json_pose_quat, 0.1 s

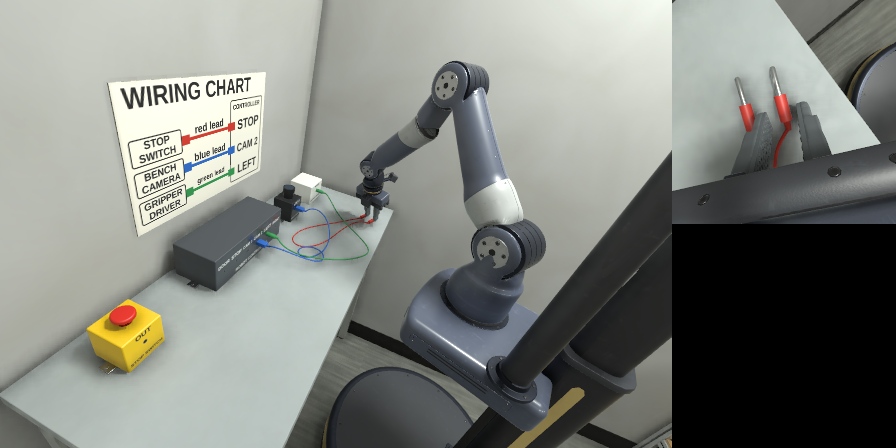R 489 -211 38, -2 -34 -94, -100 5 1, 26. Base. Camera 62 679 576, 46 -72 -53, -76 -62 18
{"arm": {"position": [0.489, -0.211, 0.038], "rotation": [0.128, 0.678, -0.714, 0.118], "gripper": 0.026}, "base": [0.000, 0.000, 0.000]}

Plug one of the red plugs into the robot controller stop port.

{"arm": {"position": [0.491, -0.214, 0.022], "rotation": [0.129, 0.672, -0.720, 0.117]}}
